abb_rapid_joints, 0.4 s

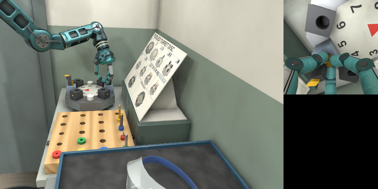R joints -43 32 69 -41 -97 -96, 488 274 976, 4 2 -100, -67 74 -1, 8, tips 0 -14 154, 7 4 150, -13 7 154. Torso joints 823. Base. Camera 636 -767 1387, 3 91 -42, 100 0 6
MoveAbsJ [-42.5,32.4,69.1,-41.1,-96.9,-95.7], vmax, fine, tool0;
g_MoveTo 8.2;
Set_thumb [0.0,-14.5,153.6];
Set_index [6.8,3.9,149.5];
Set_middle [-12.9,7.5,153.8];
Set_torso [822.5];
Set_base [0.0,0.0,0.0];

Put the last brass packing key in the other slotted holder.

MoveAbsJ [-42.6,32.3,70.5,-41.2,-97.7,-96.5], vmax, fine, tool0;
g_MoveTo 22.0;
Set_thumb [0.0,-23.7,152.1];
Set_index [16.8,9.5,150.9];
Set_middle [-20.7,11.9,152.3];
Set_base [0.2,0.0,0.0];
